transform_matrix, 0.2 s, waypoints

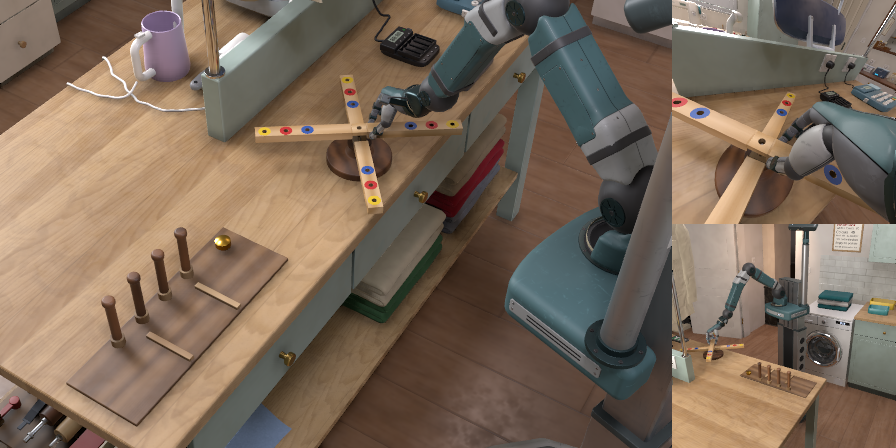R 684 -24 88, 28 36 -89, 81 -58 2, 13, tips 16 28 124, 17 66 126, 7 45 63. Camera -441 1053 1358, 53 -46 -71, -65 -76 1
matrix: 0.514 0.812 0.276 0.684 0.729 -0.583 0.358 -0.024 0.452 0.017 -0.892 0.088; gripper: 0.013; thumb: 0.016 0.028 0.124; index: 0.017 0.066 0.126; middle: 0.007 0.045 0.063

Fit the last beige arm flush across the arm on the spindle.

matrix: 0.515 0.811 0.277 0.683 0.728 -0.585 0.357 -0.025 0.452 0.018 -0.892 0.083; gripper: 0.000; thumb: 0.021 0.063 0.109; index: 0.021 0.031 0.109; middle: 0.007 0.045 0.062
